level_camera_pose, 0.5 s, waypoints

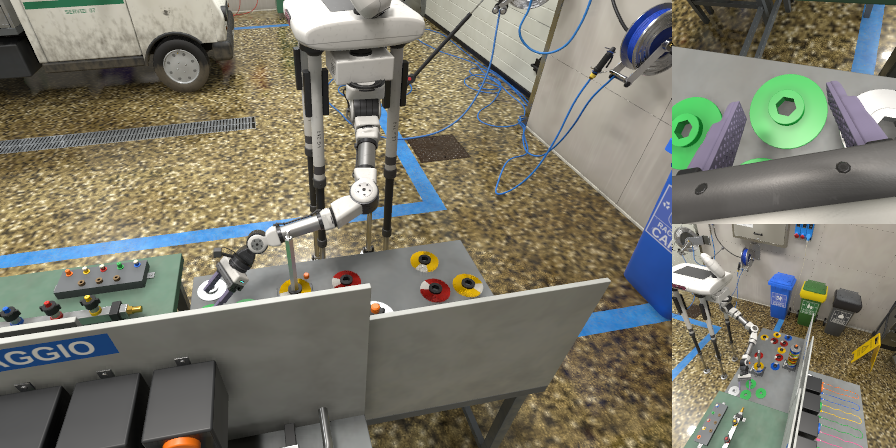R -403 1003 844, -65 62 -44, -56 0 83, 72. Base. Camera 1079, -1 65 76, 100 2 0
R399751461435562456444500583072 B500500500

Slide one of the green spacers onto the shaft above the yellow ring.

R399751460435561455444500583072
